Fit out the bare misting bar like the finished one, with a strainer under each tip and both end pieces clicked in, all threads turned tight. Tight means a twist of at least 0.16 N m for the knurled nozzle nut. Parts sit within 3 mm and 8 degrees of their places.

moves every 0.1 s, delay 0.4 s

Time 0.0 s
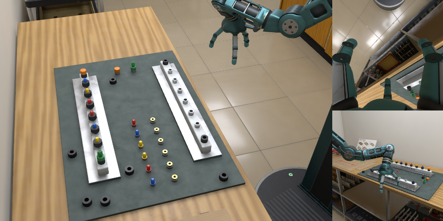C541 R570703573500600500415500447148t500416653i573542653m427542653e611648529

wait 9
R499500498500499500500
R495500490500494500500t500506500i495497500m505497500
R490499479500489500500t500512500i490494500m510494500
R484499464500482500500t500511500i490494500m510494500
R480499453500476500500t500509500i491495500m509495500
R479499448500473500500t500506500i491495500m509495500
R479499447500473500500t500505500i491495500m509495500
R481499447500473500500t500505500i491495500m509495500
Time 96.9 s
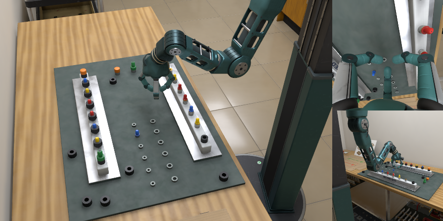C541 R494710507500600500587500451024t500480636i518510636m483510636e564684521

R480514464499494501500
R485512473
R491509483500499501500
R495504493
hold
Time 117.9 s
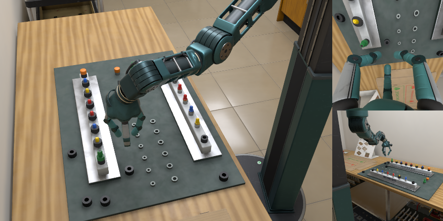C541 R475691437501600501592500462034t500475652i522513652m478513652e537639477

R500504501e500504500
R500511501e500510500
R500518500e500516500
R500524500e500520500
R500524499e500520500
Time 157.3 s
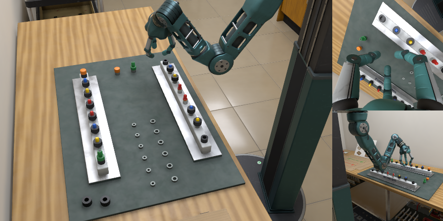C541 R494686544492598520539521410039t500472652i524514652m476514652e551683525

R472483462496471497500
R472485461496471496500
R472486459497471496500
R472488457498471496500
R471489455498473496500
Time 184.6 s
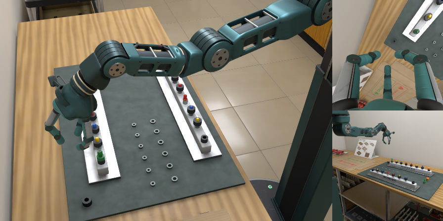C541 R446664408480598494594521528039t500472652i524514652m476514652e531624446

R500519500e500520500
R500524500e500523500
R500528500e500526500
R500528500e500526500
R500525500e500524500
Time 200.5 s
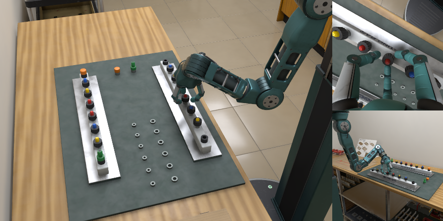C541 R521713510496598520520521404039t500472653i524514652m476514652e587690485

R500489500e500488500
R500481500e500481500
R500475500e498478500
R500474500e498478500
R500476500e498479500
R500479500e499479500
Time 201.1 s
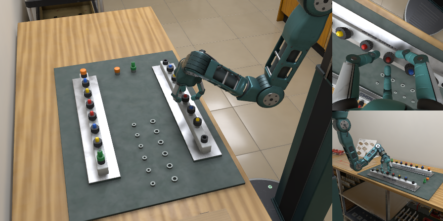C541 R521710510496598520520521404042t500471653i526515652m475515653e587688485

R500480500e500479500
R500479500e500479500
R500479500e500479500
R500481500e501479500
R500487500e503481500
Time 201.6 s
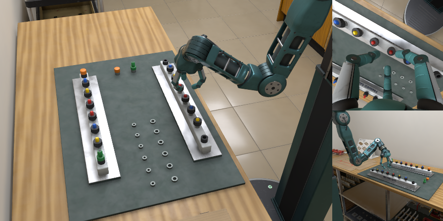C541 R521697510496598520520521404042t500471653i526515652m475515653e586676485

hold
hold
hold
hold
hold
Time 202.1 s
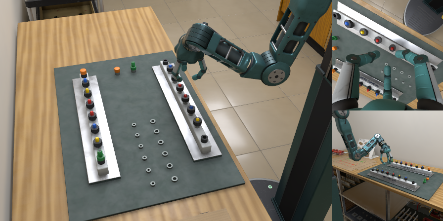C541 R521688510496598520520521404042t500471653i526515652m475515653e586665485

hold
B500500504
B499500511
B499500519
B499500526
R500500499 B498500533
B497500540
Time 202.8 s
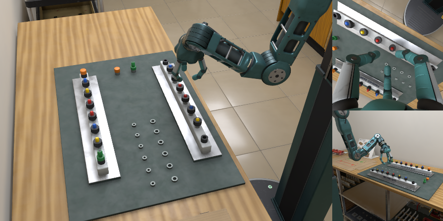C541 R521688509496598520521521404042t500471653i526515652m475515653e587665485

B497500547
R501499499 B497500553
B497500558
B496500563
B496500568
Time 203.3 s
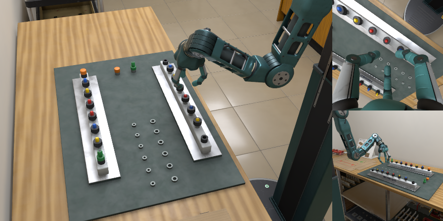C541 R521688500494598520529521406042t500471653i526515652m475515653e588665481

R500500500 B496500572
B496500576
B495500579
B495500582
B495500584
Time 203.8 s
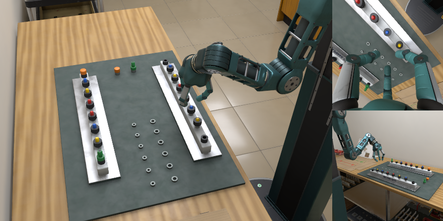C541 R523688475489598518550521416042t500471653i526515652m475515653e593665474

B495500586
B495500586
B495500586
B495500586
B495500584
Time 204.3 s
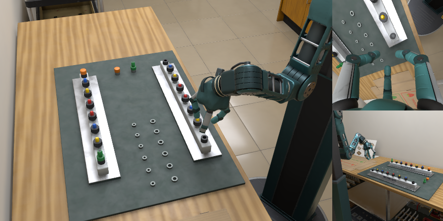C541 R534688447485598514572521434042t500471653i526515652m475515653e601665465

B495500583
B495500580
B495500576
B495500573
B496500569
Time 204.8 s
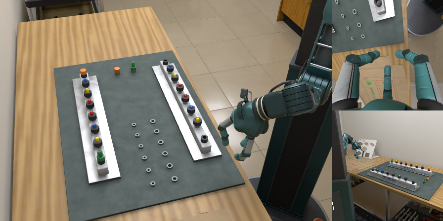C541 R555688421481598508589521460042t500471653i526515652m475515653e613665460

B496500563
B496500557
B497500551
B497500546
B497500539
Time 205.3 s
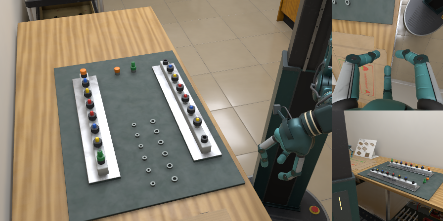C541 R576688406480598503596521484042t500471653i526515652m475515653e624665458

B498500532
B499500525
R499500500 B499500518
B499500511
R499500500 B498500502
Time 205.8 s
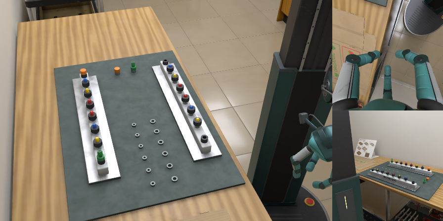C541 R595688399479598499598521503042t500471653i526515652m475515653e631665459

B493500491
B483500478
R499499502 B472501465
B462502453
R499498506 B454502444
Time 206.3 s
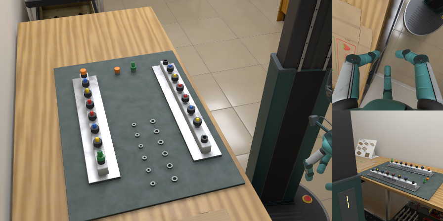C541 R602688397479598498597521510042t500471653i526515652m475515653e633665459

B447503437
R500499502 B442504429
R500500500500501500500 B440504425
R501500500 B439504425
B440504425
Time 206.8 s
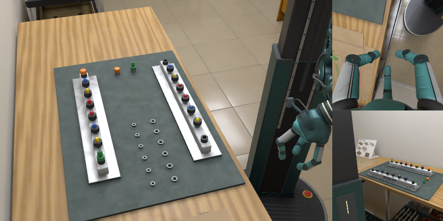C541 R588688418479598501598521496042t500471653i526515652m475515653e628665476

B443504428
B448503436
B454503445
B463502454
B473502466
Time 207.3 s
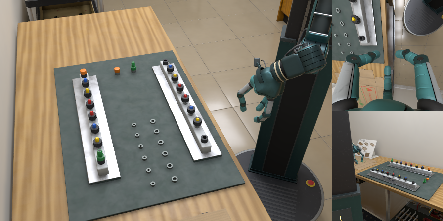C541 R570688466481598507593520469042t500471653i526515652m475515653e624665510

R499501496 B484501480
R499501496
R499501496501499500500
hold
hold
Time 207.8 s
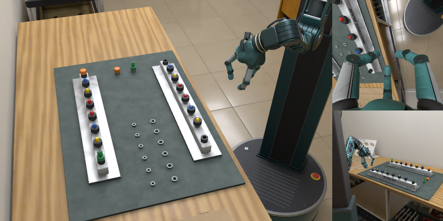C541 R566688502482598510585520451042t500471653i526515652m475515653e627665534

hold
hold
hold
hold
hold
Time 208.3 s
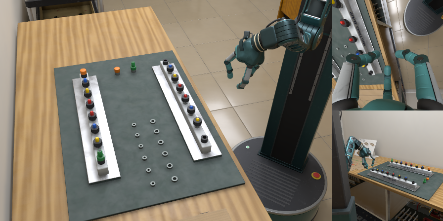C541 R566688503482598511585521451042t500471653i526515652m475515653e628665535

hold
hold
hold
hold
R495503497499500499500t500501500i498499500m501499500
